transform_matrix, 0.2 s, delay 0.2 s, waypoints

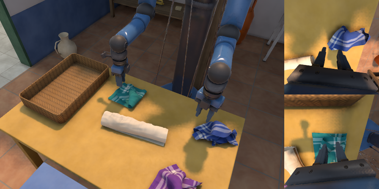R 505 -170 72, 0 0 -100, -98 -19 0, 28. L 547 265 114, 6 1 -100, 20 98 2, 37. Base. Camera 1155 291 810, -61 -32 -72, -48 88 2
right matrix: 0.185 -0.983 0.002 0.505 -0.983 -0.185 -0.005 -0.170 0.005 -0.001 -1.000 0.072; gripper: 0.028
left matrix: -0.978 0.203 0.057 0.547 0.204 0.979 0.007 0.265 -0.054 0.018 -0.998 0.114; gripper: 0.037
base: 0.000 0.000 0.000

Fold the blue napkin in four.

right matrix: 0.191 -0.982 0.002 0.505 -0.982 -0.191 -0.002 -0.170 0.002 -0.002 -1.000 0.072
left matrix: -0.998 -0.069 0.011 0.584 -0.069 0.998 0.000 0.259 -0.011 -0.001 -1.000 0.081; gripper: 0.034
